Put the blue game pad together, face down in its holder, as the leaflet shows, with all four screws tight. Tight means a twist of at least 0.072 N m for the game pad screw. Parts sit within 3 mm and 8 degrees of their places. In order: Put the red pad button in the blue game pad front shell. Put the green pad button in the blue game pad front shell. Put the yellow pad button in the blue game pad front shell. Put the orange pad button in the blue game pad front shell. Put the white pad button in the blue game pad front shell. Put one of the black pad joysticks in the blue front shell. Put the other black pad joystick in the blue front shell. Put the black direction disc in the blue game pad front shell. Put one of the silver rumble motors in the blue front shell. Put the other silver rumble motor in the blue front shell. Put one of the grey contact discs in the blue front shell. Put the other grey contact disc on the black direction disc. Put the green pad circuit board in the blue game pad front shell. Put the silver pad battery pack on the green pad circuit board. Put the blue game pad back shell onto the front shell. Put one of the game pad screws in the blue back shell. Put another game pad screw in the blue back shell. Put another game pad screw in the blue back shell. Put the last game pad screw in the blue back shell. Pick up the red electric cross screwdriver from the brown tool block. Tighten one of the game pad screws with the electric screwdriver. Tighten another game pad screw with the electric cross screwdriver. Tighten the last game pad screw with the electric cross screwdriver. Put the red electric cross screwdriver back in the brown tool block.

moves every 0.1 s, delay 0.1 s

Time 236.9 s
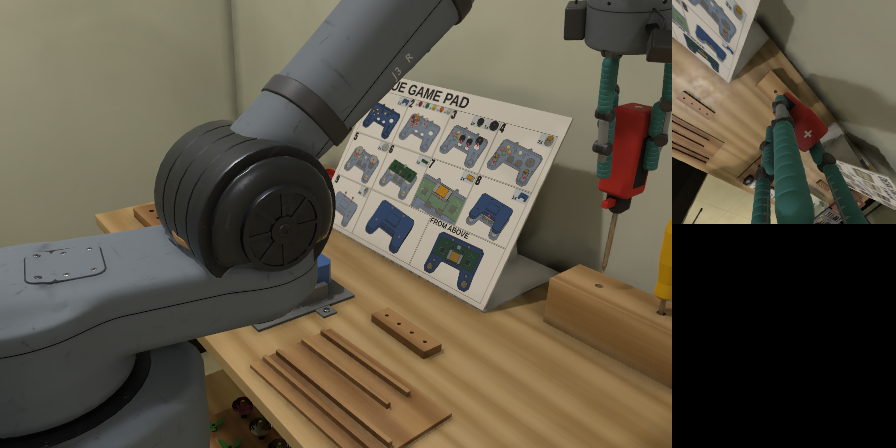C524 R587562429514598512580482557049e529498386

R498508500
R499509500
R500509501
R500510500
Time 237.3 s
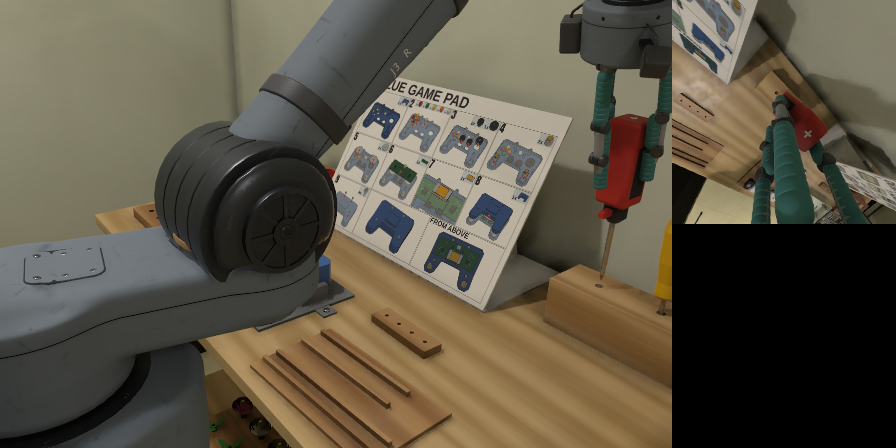C524 R587566429515598512580481556049e527497385

R500515499
R500520500
R500524500
R500524500
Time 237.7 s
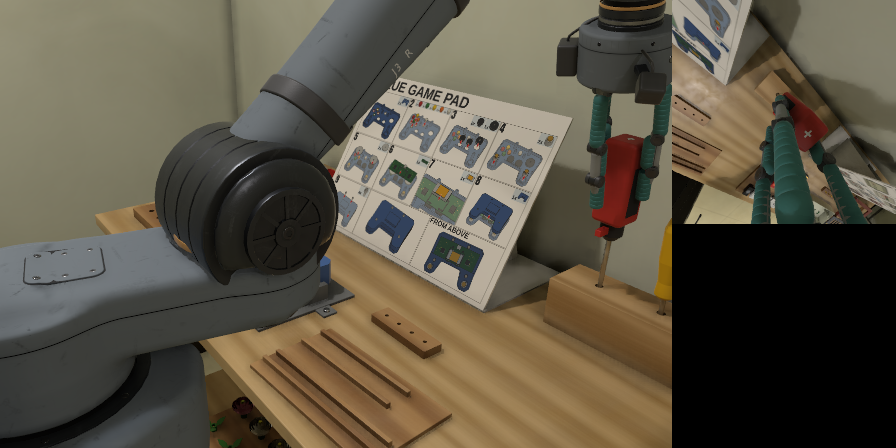C524 R587573429515598513580481556049e528497385

R500520499
R500514499
R500507499
R500503499
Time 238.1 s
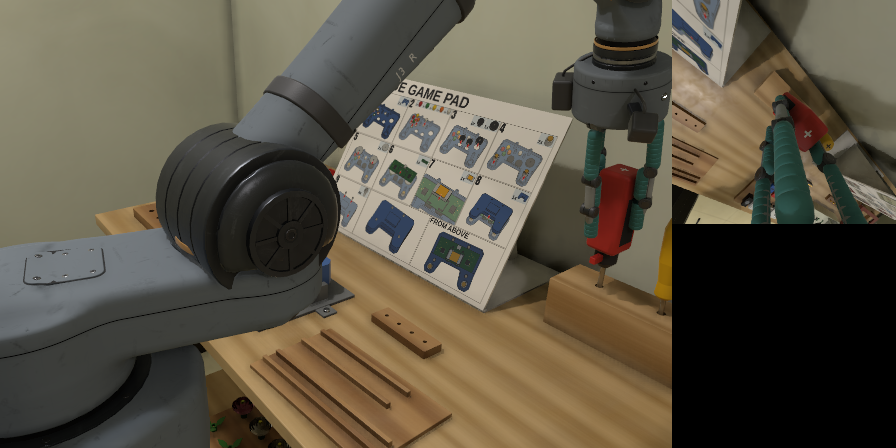C524 R587582429514598513580481556049e528498385

hold
hold
hold
hold
R500499499499501500517
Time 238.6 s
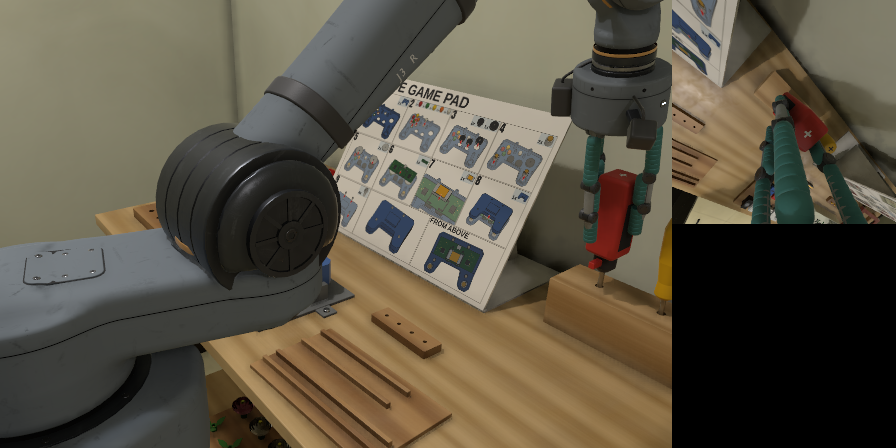C524 R587583429514598513580481556049e529498385

hold
hold
hold
hold
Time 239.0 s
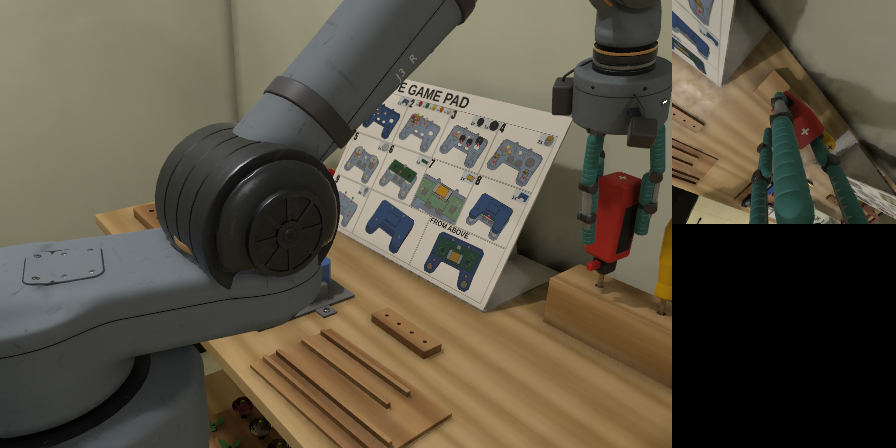C524 R587583428515598512581481556067e529498385

hold
R500495500
R500485500
R500472500
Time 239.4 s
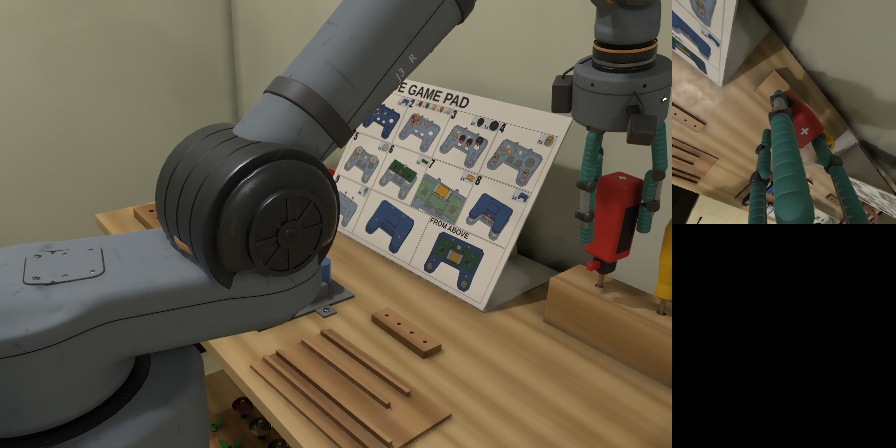C524 R587580429515598512581481556066e528498385

R499458500
R497449498500500500534
R492447496
R485453490
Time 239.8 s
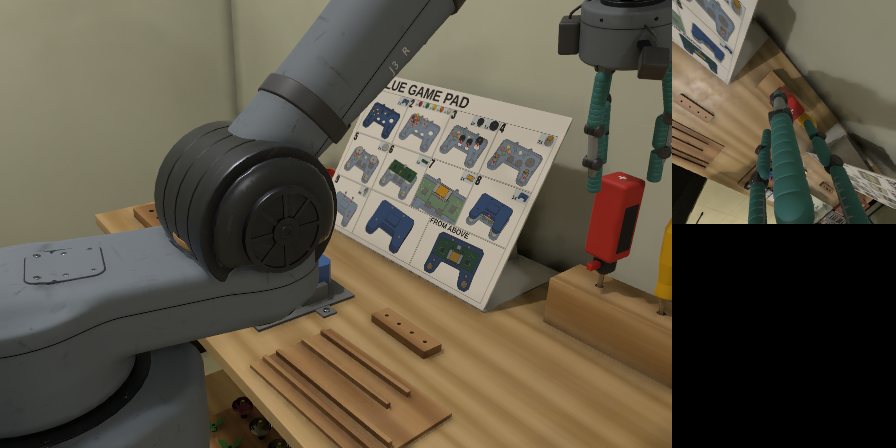C524 R585560428515598513581480556073e526495385

R475467483
R471481479
R474491481
R483498488
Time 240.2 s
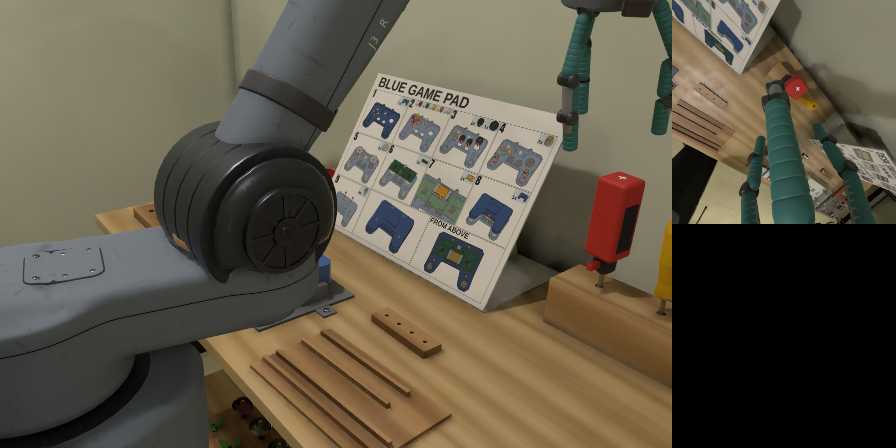C524 R575550421516598513581480556100e516485377

hold
R499501499
hold
hold
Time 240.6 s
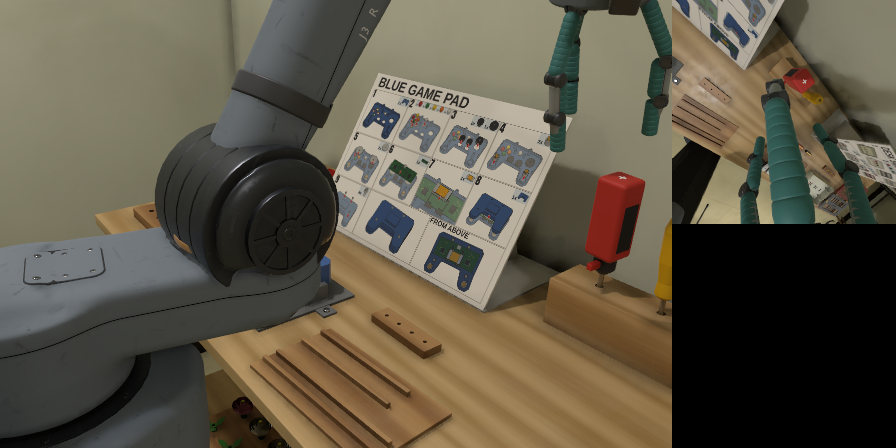C524 R573550420515598512581481556100e514484376

hold
hold
hold
hold
